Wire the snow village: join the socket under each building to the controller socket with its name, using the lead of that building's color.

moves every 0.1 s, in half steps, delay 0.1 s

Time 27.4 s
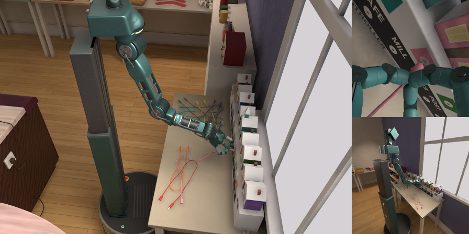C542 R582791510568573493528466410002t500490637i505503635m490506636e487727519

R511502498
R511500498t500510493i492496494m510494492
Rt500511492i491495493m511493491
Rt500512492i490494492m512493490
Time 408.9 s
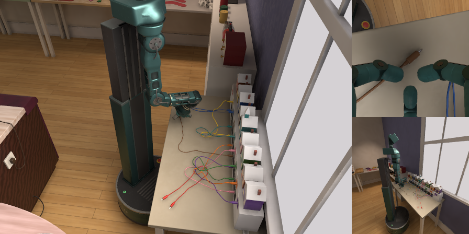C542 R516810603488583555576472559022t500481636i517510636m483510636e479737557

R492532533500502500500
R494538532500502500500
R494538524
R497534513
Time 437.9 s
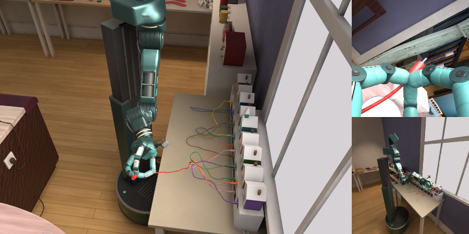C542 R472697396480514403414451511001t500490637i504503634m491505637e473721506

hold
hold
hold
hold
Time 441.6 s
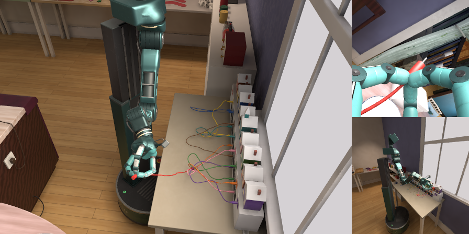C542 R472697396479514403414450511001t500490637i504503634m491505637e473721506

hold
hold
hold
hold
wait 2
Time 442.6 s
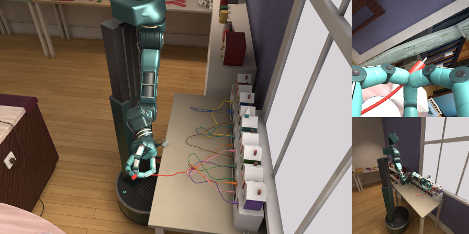C542 R472697396479514403414450511001t500490637i504503634m491505637e473721506

hold
hold
hold
R502480508498496500500
R506458515496492499500
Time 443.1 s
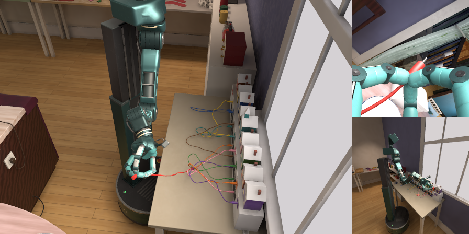C542 R472697396479514403414450511001t500490637i504503634m491505637e473721506

R510438522494488499500
R513432526492488500500
R514428525490486502500
R516428525490484502500
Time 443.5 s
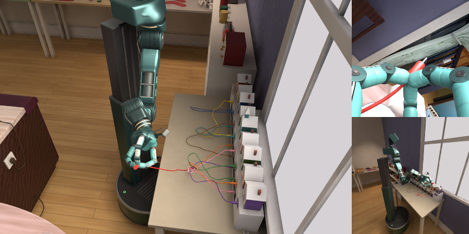C542 R474686400486510401413451507001t500490637i504503634m491505637e472719504

R519428526490482500500
R519428526490482500500
R521430526492480500500
R521428526492478500500
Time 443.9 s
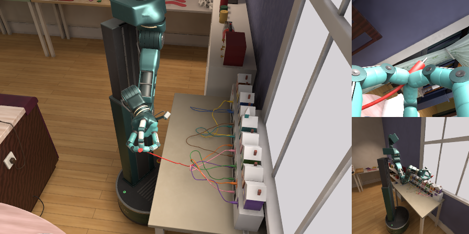C542 R478671405498503400413450500001t500490637i504503634m491505637e469715500

R523430525494476499500
R523430525494476499500
R521430526493476498500
R519430528493476498500
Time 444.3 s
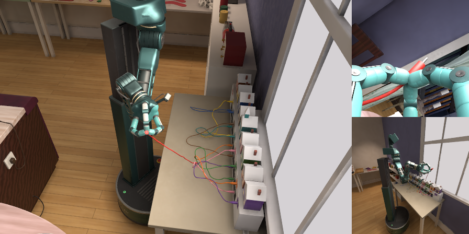C542 R483657411514498401414450489001t500490637i504503634m491505637e466709493

R520434530493478498500
R518436533493480498500
R518444531494480499500
R513452528494484499500
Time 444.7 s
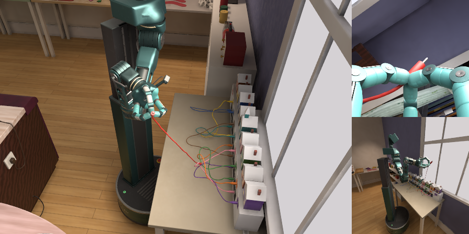C542 R488643417529493405416451478001t500490637i504503634m491505637e461701488

R509462520496488499500
R508472517498490500500
R506484509498494500500
hold
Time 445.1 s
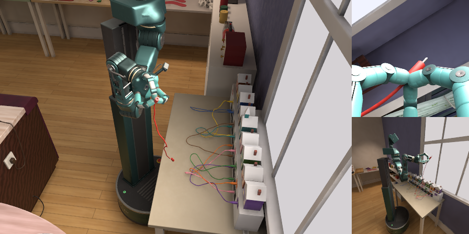C542 R490634422539490408418450471001t500490637i504503634m491505637e458695485

R500500502
hold
hold
R500500500
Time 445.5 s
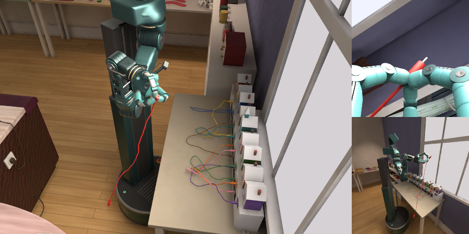C542 R491634422539490408418450471001t500490637i504503634m491505637e458695485

hold
hold
hold
hold
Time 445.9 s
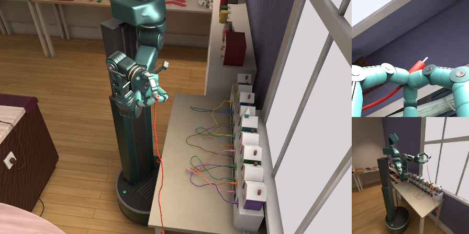C542 R491634422539489408418450471001t500490637i504503634m491505637e458695485

hold
hold
hold
hold
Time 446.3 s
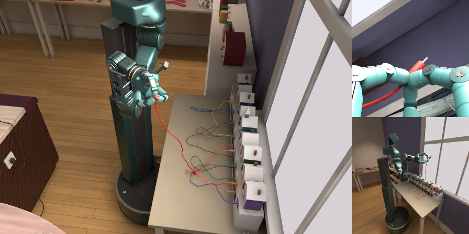C542 R491634422539489408418450471001t500490637i504503634m491505637e458695485

hold
hold
hold
hold
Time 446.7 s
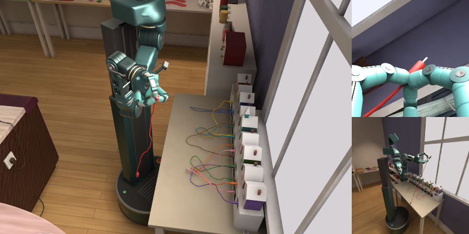C542 R491634422539489408418450471001t500490637i504503634m491505637e458695485

hold
hold
hold
hold
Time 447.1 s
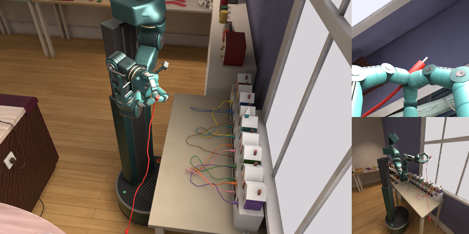C542 R491634422539489408418450471001t500490637i504503634m491505637e458695485

hold
hold
hold
hold
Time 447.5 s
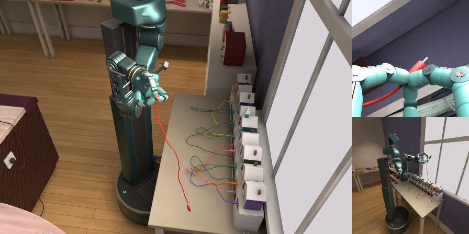C542 R491634422539489408418450471001t500490637i504503634m491505637e458695485

hold
hold
hold
hold
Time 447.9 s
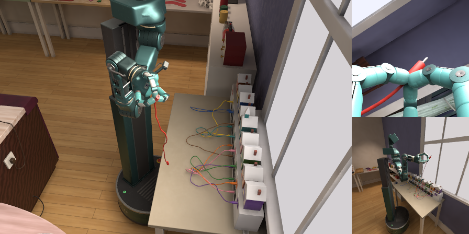C542 R491634422539489408418450471001t500490637i504503634m491505637e458695485

hold
hold
hold
hold
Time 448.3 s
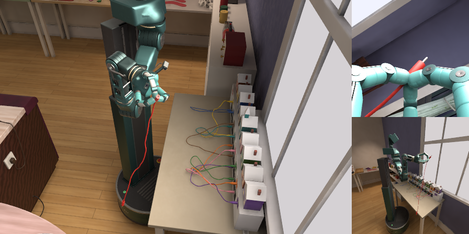C542 R491634422539489408418450471001t500490637i504503634m491505637e458695485

hold
hold
hold
hold
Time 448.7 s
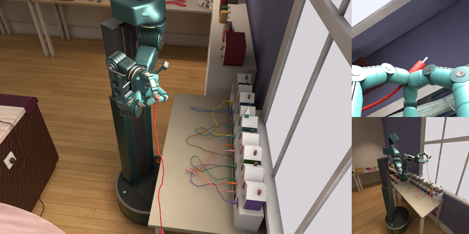C542 R491634422539489408418450471001t500490637i504503634m491505637e458695485

hold
hold
hold
hold
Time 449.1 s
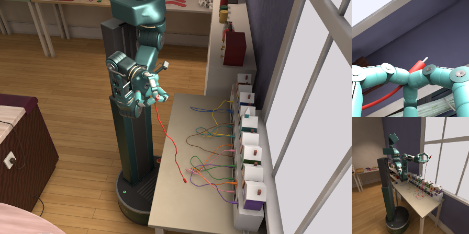C542 R491634422539489408418450471001t500490637i504503634m491505637e458695485

hold
hold
hold
hold
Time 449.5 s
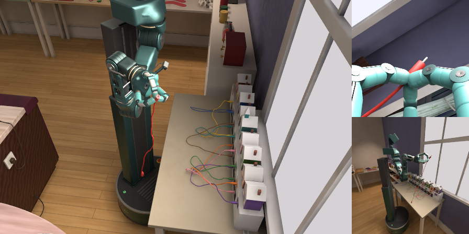C542 R491634422539489408418450471001t500490637i504503634m491505637e458695485

hold
hold
hold
hold
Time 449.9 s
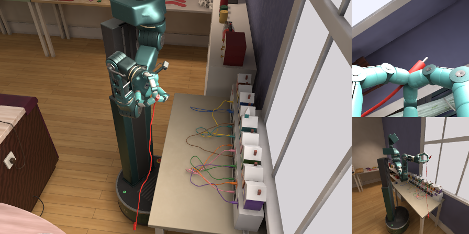C542 R491634422539489408418450471001t500490637i504503634m491505637e458695485

hold
hold
hold
hold
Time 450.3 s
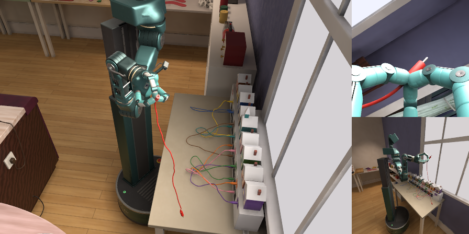C542 R491634422539489408418450471001t500490637i504503634m491505637e458695485

hold
hold
hold
hold
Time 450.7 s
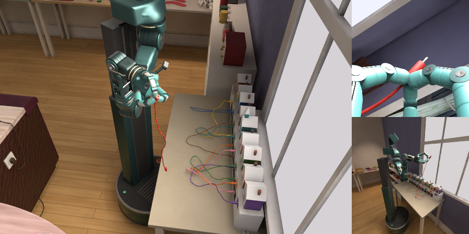C542 R491634422539489408418450471001t500490637i504503634m491505637e458695485

hold
R515512511500494500500
R528524522500490500500
R536532528500490500500
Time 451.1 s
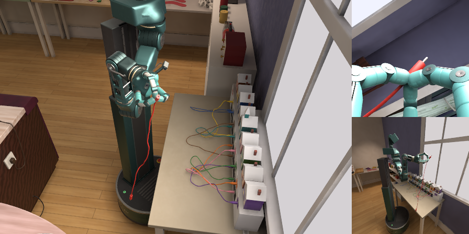C542 R491635423540489409419450470001t500490637i504503634m491505637e458696485

R538532530500490500500
R538532530500488500500
R536532528500488500500
R533532527500488500500
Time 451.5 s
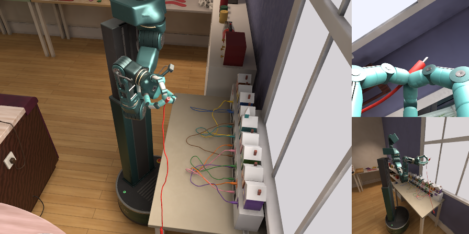C542 R499641429547489412421450464001t500490637i504503634m491505637e462703489

R534532529500488500500
R536532528502488500500
R536532528500488502500
R536532528500488502500
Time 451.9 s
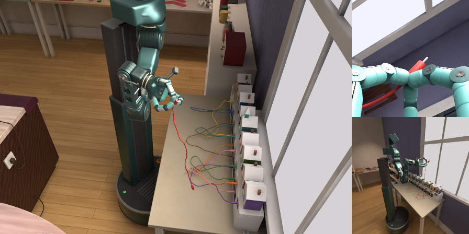C542 R507649435555490417425450457001t500490637i504503634m491505637e467710494

R536532528500488500500
R536532528500488500500
R535532526500490500500
R535532526500490500500
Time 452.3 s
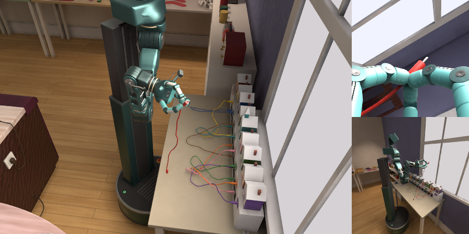C542 R515655441561490422429450451001t500490637i504503634m491505637e470716500

R533532527500490500500
R521530519500492500500
R509530510
R500530502502498500500
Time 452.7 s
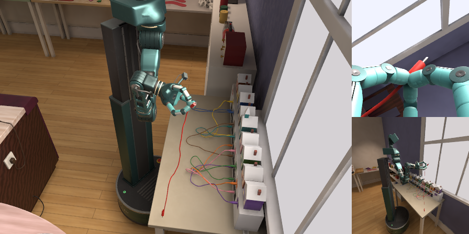C542 R521662446566489425432450447001t500490637i504503634m491505637e473721506

R499532502
R499530502500498500500
R499532504
R501532504
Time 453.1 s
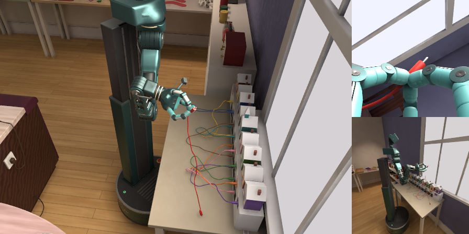C542 R520667446566490426432450446001t500490637i504503634m491505637e473723510

R501532504
R501530504500498500500
R501530504
R501532504
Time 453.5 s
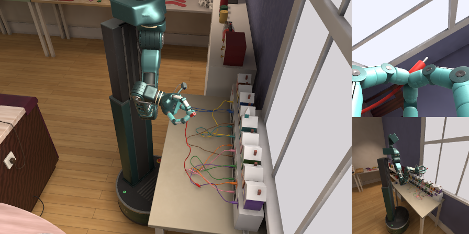C542 R521674447567489426432450446001t500490637i505503634m491505637e474727515

R501532504500498502500
R501530504
R499528502
R499518502
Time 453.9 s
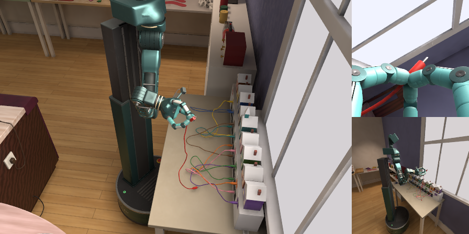C542 R521680448568490427433450445001t500490637i505503634m491505637e474729520

R500508502
hold
hold
hold
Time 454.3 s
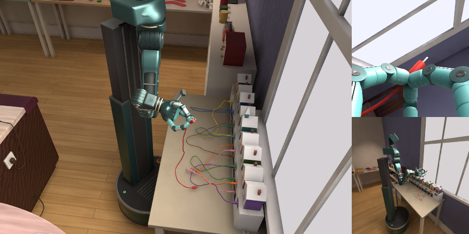C542 R521683448568490427433450445001t500490637i505503634m491505637e474730523

hold
R500498500
hold
R500498500
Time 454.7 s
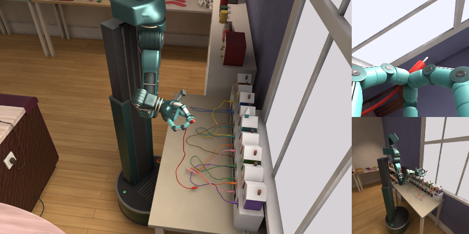C542 R521683448568490427433450445001t500490637i505503634m491505637e474730523

hold
hold
hold
hold
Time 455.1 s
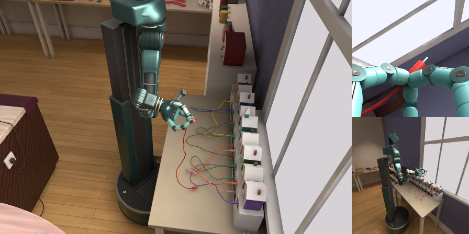C542 R521683448568490427433450445001t500490637i505503634m491505637e474730522

hold
hold
hold
hold
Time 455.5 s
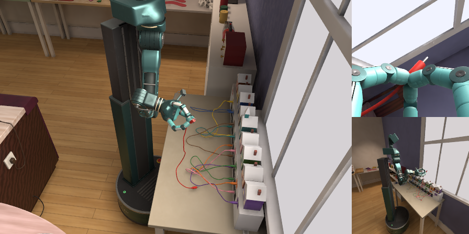C542 R521683448568490427433450445001t500490637i505503634m491505637e474730522

hold
hold
hold
hold
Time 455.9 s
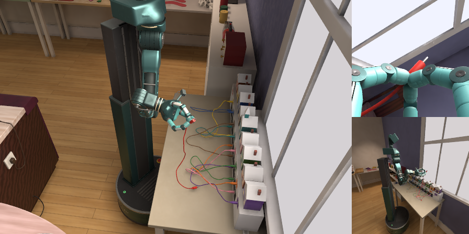C542 R521683448568490427433450445001t500490637i505503634m491505637e474730522

hold
hold
R484490496500504498500
R467478490500508498500
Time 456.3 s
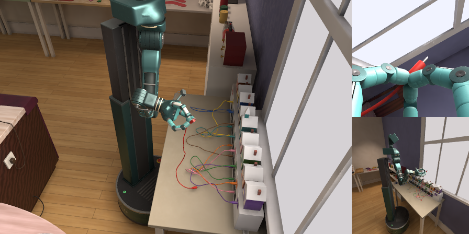C542 R521683448568490427433450445001t500490637i505503634m491505637e474730522

R449470486502512500500
R440470484502514500500
R436472483500516500500
R437476485498518500500
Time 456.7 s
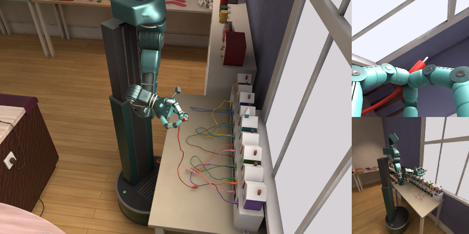C542 R510677445561490422428451450001t500490637i505503634m491505637e469728518

R437480485498518500500
R437482485498518500500
R434486483498516500500
R432488484496516501500
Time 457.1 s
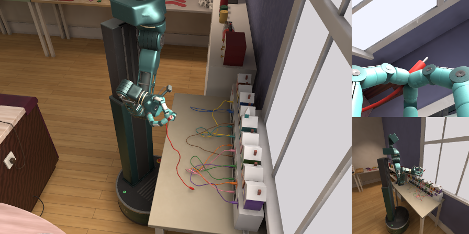C542 R496673442551489415423450460001t500490637i505503634m491505637e464726516

R432494484498516500500
R435496485500516500500
R444500489502514500500
R451502492502512500500
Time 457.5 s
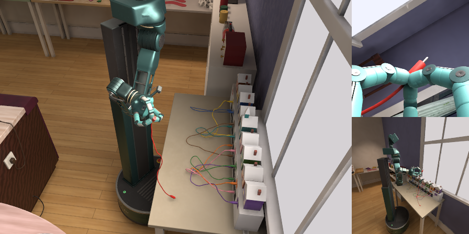C542 R484672438543489410420449468001t500490637i505503634m491505637e460725516

R461504493502510500500
R470504495502508500500
R484504496
hold
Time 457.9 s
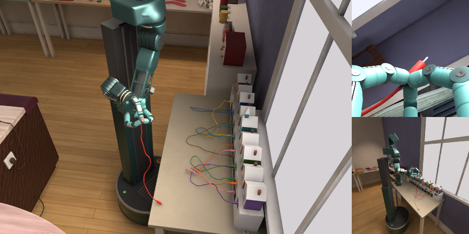C542 R475672437536490407418450473001t500490637i505503634m491505637e457725517

R500500500
hold
hold
hold
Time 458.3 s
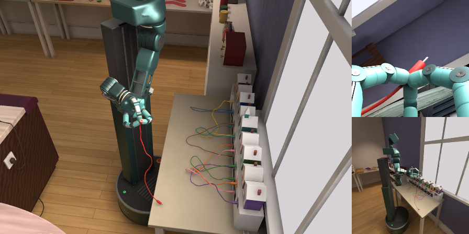C542 R475672437536490407418450473001t500490637i505503634m491505637e457725517

hold
hold
hold
hold
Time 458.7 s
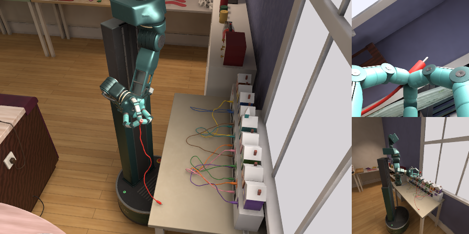C542 R474672437536490407418450473001t500490637i505503634m491505637e457725517

hold
hold
hold
hold
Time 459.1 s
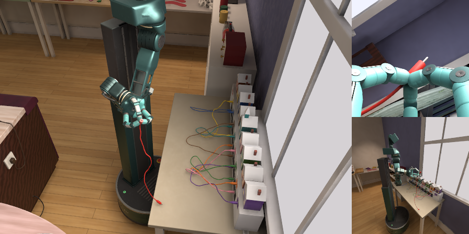C542 R475672437536490407418450473001t500490637i505503634m491505637e457725517

hold
hold
hold
hold
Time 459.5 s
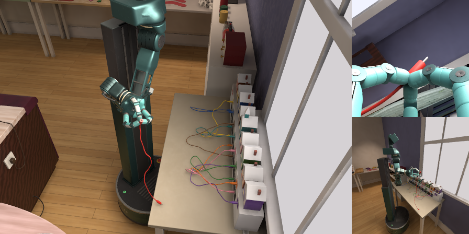C542 R475672437536490407418450473001t500490637i505503634m491505637e457725517

hold
hold
hold
hold
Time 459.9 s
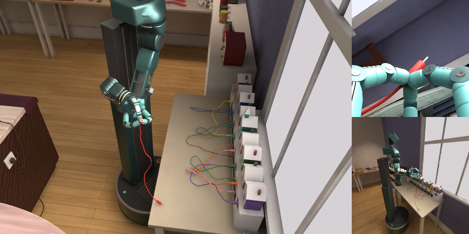C542 R475672437536490407418450473001t500490637i505503634m491505637e457725517

hold
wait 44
R534502521499492494500
R570506542497482488500
R598512562500476482500
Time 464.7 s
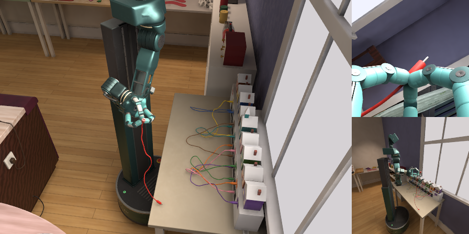C542 R479673439539489409417452471001t500490637i505503634m491505637e458725518

R606516573503472481500
R609524582507468480500
R603530586511468479500
R596538590519468477500
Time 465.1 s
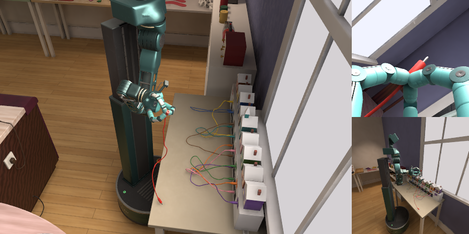C542 R500677454554485417419465453001t500490637i505503634m491505637e467732528

R590546591526466479500
R584556591533466484500
R580566590538468487500
R573574589541470492500
